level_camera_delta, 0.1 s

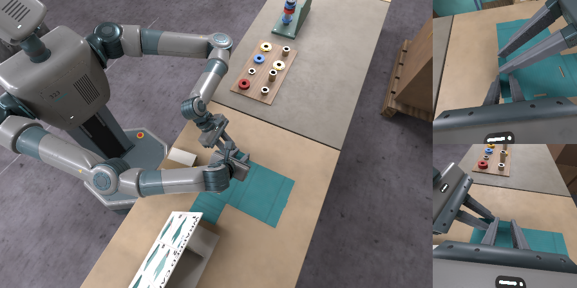R 57 914 438, 34 70 63, 88 0 -48, 32. L 31 956 460, 54 78 -30, -47 -2 -88, 23. Base. Camera 1855, -4 88 47, 100 4 0

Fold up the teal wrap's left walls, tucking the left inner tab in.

R490477482500500500500 L500500500501500500498 B500500500
